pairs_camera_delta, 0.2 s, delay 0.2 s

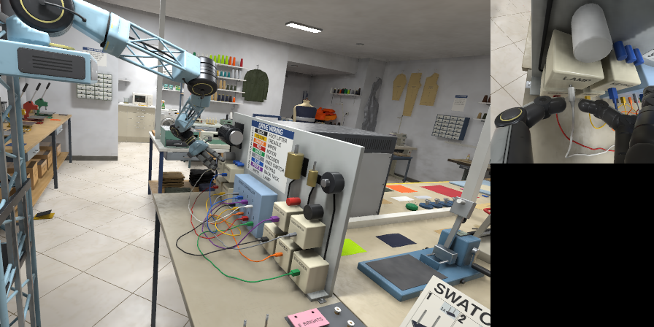R -168 25 1497, 63 77 11, 33 -13 -94, 19, tips 0 -22 158, 30 123 159, 0 20 160, -30 118 163. Base. Camera 565, 11 -96 -24

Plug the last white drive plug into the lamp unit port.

position x=-2 y=+1 z=+0 rotation rx=-0.6 ry=+2.1 rz=+1.7 thumb thumb_x=+0 thumb_y=+0 thumb_z=+0 index index_x=+0 index_y=+1 index_z=-1 middle middle_x=+0 middle_y=+0 middle_z=+1 ring ring_x=+0 ring_y=+5 ring_z=-5 | base forward=+0 left=+0 turn_left=+0.0
